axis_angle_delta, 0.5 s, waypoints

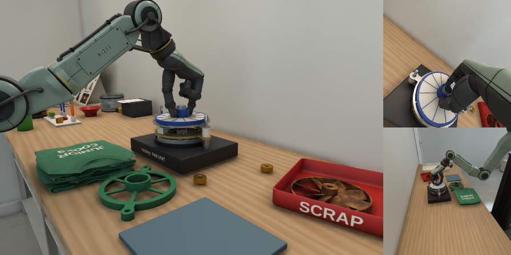R 648 -174 133, -1 0 -100, 98 -19 -1, 22, tips 19 27 149, 20 83 150, 8 54 76, -13 52 67. Base. Camera 81 -676 269, 75 62 -24, 63 -77 -2

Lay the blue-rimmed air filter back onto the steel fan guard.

position: 0.0 0.0 1.0; gripper: 3.3; thumb: 0.0 -0.8 0.0; index: 0.0 0.9 0.0; middle: 0.0 0.0 0.3; ring: 0.0 -0.1 0.3
base: 0.0 0.0 0.0
